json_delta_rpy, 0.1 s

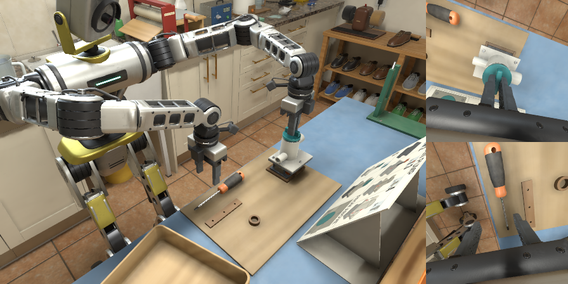R 396 110 896, 1 0 -100, 100 0 1, 60. L 490 381 970, 0 0 -100, -10 99 0, 9. Base. Camera 881 -318 1494, -59 55 -60, 69 73 -1

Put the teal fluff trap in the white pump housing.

{"right": {"position": {"x": -3.8, "y": -12.4, "z": 11.2}}, "left": {"rotation": {"roll": 0.0, "pitch": 0.0, "yaw": -11.9}, "grip": 0.00}}
